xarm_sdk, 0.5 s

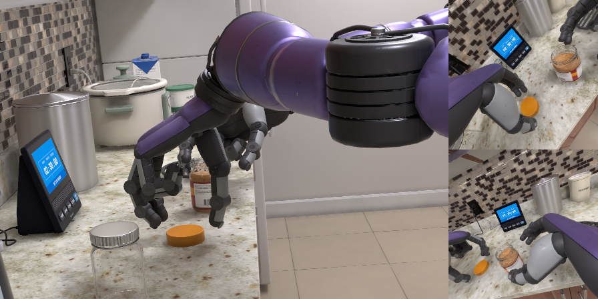R 762 -553 91, 29 79 -54, 94 -35 1, 108, tips 26 15 218, 41 149 219, 11 149 219, -17 71 115, -38 68 104. L 815 -301 53, 0 0 -100, -94 34 0, 93, tips 26 -22 218, 42 -142 219, 11 -141 220, -17 -71 116, -37 -69 104. Camera 677 1038 476, 4 -97 -22, -100 -2 -8
right.set_servo_cartesian([761.9, -553.0, 91.0, 179.1, -57.1, 70.5])
right.set_gripper_position(547)
right.move_thumb(26.4, 14.9, 217.8)
right.move_index(41.0, 149.1, 219.3)
right.move_middle(10.8, 149.4, 219.1)
right.move_ring(-17.2, 70.5, 115.3)
right.move_little(-37.7, 68.0, 104.1)
left.set_servo_cartesian([815.4, -301.0, 52.6, 179.8, 0.1, -109.9])
left.set_gripper_position(470)
left.move_thumb(26.5, -22.3, 217.6)
left.move_index(41.8, -141.5, 219.5)
left.move_middle(10.8, -141.4, 219.6)
left.move_ring(-17.1, -70.6, 115.5)
left.move_little(-37.3, -68.8, 104.2)

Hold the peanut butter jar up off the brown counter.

right.set_servo_cartesian([756.5, -555.6, 80.6, 179.5, -57.3, 70.8])
right.move_thumb(26.5, 14.6, 217.8)
right.move_index(41.0, 149.2, 219.3)
right.move_middle(10.8, 149.0, 219.7)
right.move_ring(-17.3, 70.6, 115.4)
right.move_little(-37.3, 67.9, 104.1)
left.set_servo_cartesian([817.4, -300.6, 51.0, 180.2, 0.0, -109.8])
left.move_thumb(26.5, -21.8, 217.9)
left.move_index(41.9, -141.5, 219.5)
left.move_middle(10.7, -141.2, 219.7)
left.move_little(-36.9, -68.8, 104.3)
